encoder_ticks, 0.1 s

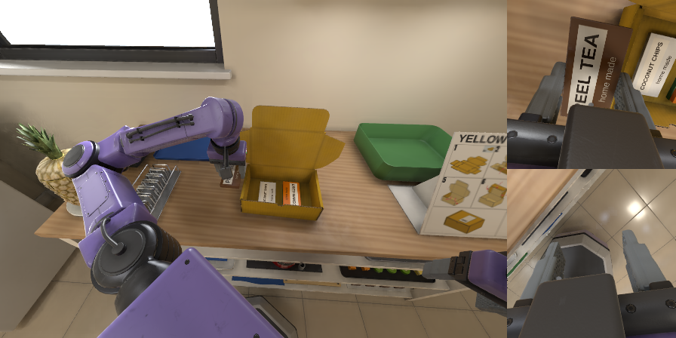R joints 131 66 76 134 -41 -109 102, 390 -203 136, 26 0 -97, 0 -100 0, 67. L joints 96 88 110 137 -31 -135 133, 355 323 118, 14 11 -98, 54 -84 -1, 57. Torso joints 587. Base. Head 38 46. Camera 113 50 504, 55 43 -72, 62 -79 0
3537,2797,2909,3571,1584,805,3204,67,3136,3046,3300,3606,1699,507,3558,57,587,0,0,2048,2481,2571

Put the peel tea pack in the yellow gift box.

3540,2796,2911,3569,1590,802,3204,67,3117,2856,3294,3537,1680,497,3667,53,585,0,0,2048,2480,2571
